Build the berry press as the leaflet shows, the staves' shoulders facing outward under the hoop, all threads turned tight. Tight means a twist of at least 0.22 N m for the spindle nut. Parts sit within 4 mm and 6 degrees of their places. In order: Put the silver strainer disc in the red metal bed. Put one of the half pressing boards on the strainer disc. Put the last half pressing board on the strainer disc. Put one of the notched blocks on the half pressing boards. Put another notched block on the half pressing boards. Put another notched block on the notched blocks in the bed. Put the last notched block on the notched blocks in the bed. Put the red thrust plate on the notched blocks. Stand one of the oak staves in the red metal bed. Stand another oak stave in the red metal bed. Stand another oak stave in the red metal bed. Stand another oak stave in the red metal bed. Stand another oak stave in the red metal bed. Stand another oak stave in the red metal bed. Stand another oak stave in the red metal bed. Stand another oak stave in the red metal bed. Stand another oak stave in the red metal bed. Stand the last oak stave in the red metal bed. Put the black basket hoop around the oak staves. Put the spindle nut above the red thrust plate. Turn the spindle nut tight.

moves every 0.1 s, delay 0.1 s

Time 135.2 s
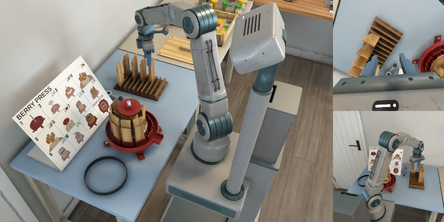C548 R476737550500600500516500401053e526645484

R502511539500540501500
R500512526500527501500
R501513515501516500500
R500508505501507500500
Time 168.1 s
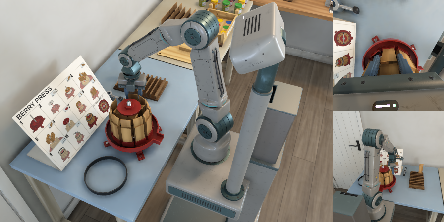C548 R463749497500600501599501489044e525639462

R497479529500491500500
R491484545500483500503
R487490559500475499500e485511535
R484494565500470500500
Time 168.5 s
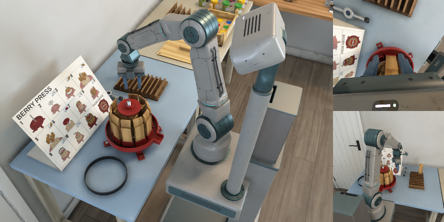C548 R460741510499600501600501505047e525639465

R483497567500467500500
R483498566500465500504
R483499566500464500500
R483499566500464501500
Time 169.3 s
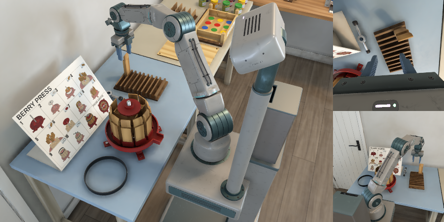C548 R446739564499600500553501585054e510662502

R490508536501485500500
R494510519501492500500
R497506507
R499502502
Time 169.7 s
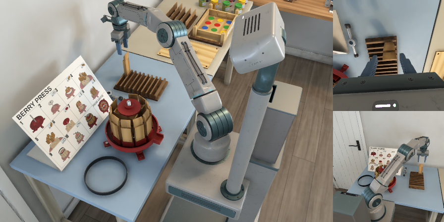C548 R443743577500600500536500593054e504677513

R499500500500500501500
R500500500
hold
R500501500
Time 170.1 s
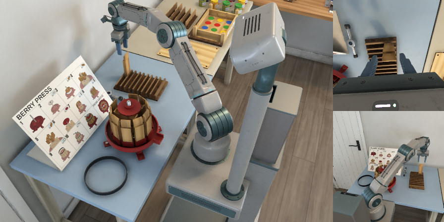C548 R443743577499600500536500593054e504677514

R500509500
R500519500
R500527500
R500529500
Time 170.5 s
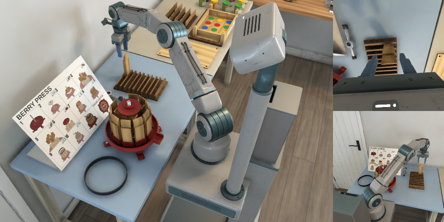C548 R443748577499600500536500593054e504678514

R500525500
R500520500
R500512500
R500506500500500500460
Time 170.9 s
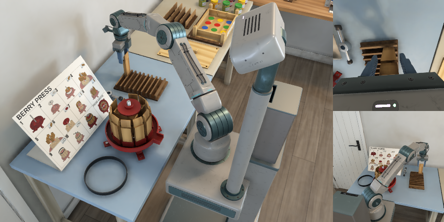C548 R442758577499600500536500593054e503680516

R500501500500500500460
R500500500500500500460
R500500500500500500490
R500498500500500500490
R500488500500500500490
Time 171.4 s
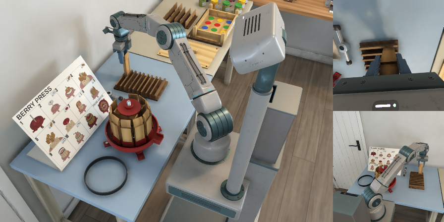C548 R443758577499600500536500593039e503681516

R500477498
R500468492500502500500e505487493
R500466482499504499500e507481488
R502470464498508499500
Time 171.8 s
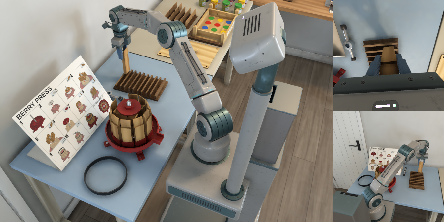C548 R443749575499600500537500593039e504678514

R502475447497511499500
R503479436497514498500
R503481433496516498500
R503483432496518499500
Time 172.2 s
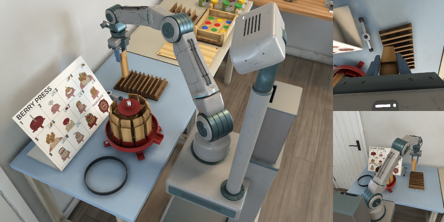C548 R444739554501600497552502585039e508663503

R502483431495518499500
R503484431495518499500
R503485431495517500500
R504487432495517500500
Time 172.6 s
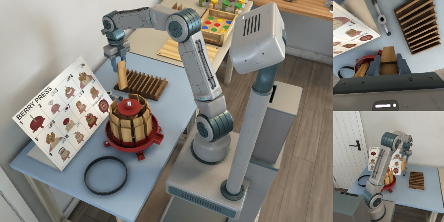C548 R445733526500600491572506569039e514650487

R505491435496516500500
R507502446496513500500
R509512459497510500500
R507518476498506500500
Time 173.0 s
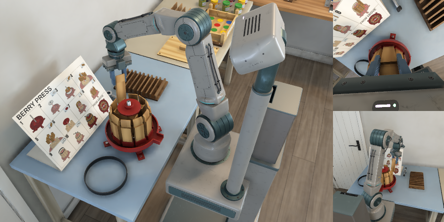C548 R448732502497599486584510553039e520642472

R504518489499503500500
R501511497499502500500
hold
R500500501500500500500
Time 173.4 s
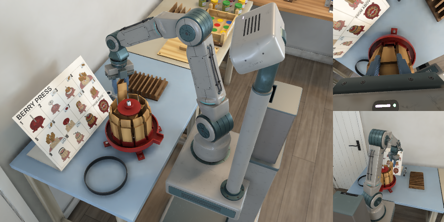C548 R449737497496599485587511548039e521641470

hold
R500501500
R500506500
R500511500
R500512501
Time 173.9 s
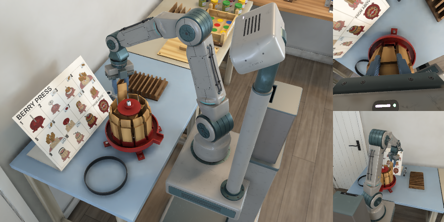C548 R449738497497599485587511549039e521641470

R500510500
R501507500
hold
R502501501
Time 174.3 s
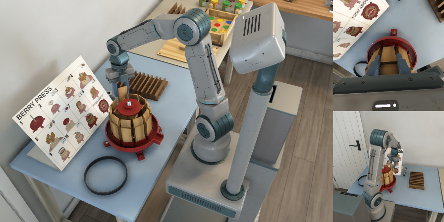C548 R449743497497599485587511549039e520642471

R502501501501500500500
R501503497506500499500
R499504492510500498500
R498508490512500497500
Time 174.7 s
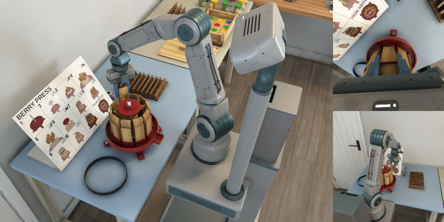C548 R450744497496599487587510549039e520642470

R498511491510500498500
R499512495
R499511498502500499500
R500507500500500500500
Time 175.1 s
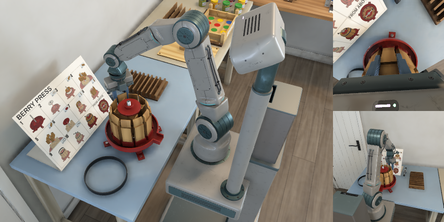C548 R449747494499600501587500549039e518641467

hold
hold
hold
R499500500500500500510
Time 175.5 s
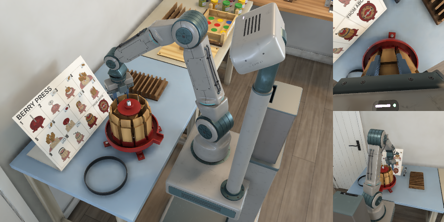C548 R449749494499600501587500549039e518642467

R500500500500500500505
R500498500
R498489505e504500503
R495477510
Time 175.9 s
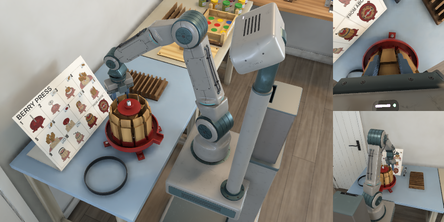C548 R449749494499600501587500549044e518642467

R495460512500501500500
R496448506500502500496
R499449491500503500500
R503461474500503500500
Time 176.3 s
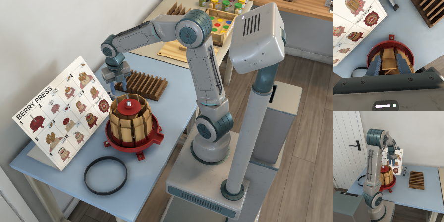C548 R447735497499600501588500548040e522640466

R506476453500503500500
R509487438500504500495
R510495430500504500500
R510501429499504500497
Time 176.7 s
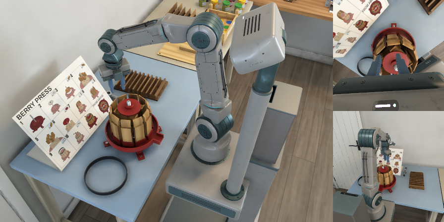C548 R450723481499600501590501544035e530637455

R510508430499505499500
R510515432499505499497
R509526436500505500500
R508537442499505500497
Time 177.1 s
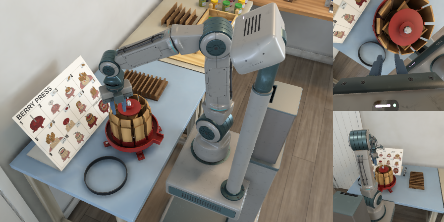C548 R454726452500600501592500538029e536636446

R506550452499505500500
R504559464499504500500
R503566476499504500500
R502568485499504500496
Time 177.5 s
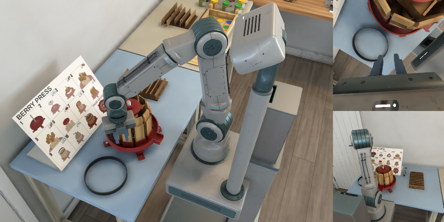C548 R457745432500600501595500532026e528637448

R501564493500504500500e446518515
R501555497500503501500
R500541500
R500527500
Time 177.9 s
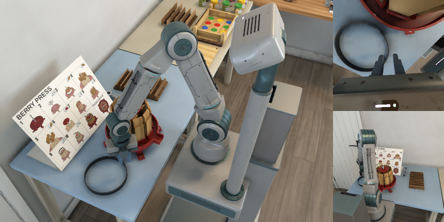C548 R457770428500600500596500527022e507644453

R500513500
hold
R500500501
hold
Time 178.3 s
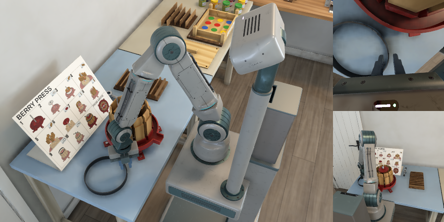C548 R458778428499600500596501526022e500647453

hold
hold
R500510500
R500520501
R500519500
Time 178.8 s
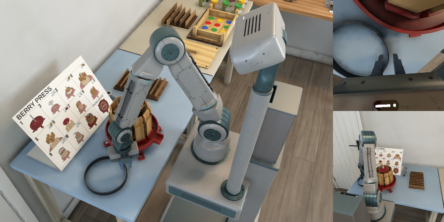C548 R457780428499600500596501526022e499647453

R500509500
hold
R500501500500500500478
hold
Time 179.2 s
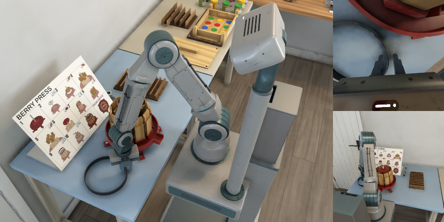C548 R457784428499600500596501526020e495650452

hold
hold
R500498500
R500489500
R500475500
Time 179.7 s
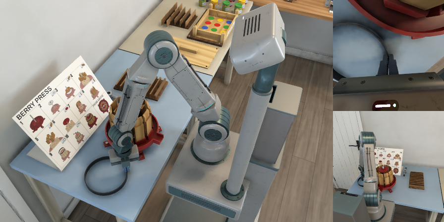C548 R457784428499600500597501526002e495650452

R500457500
R500442500
R500433501
R500431502
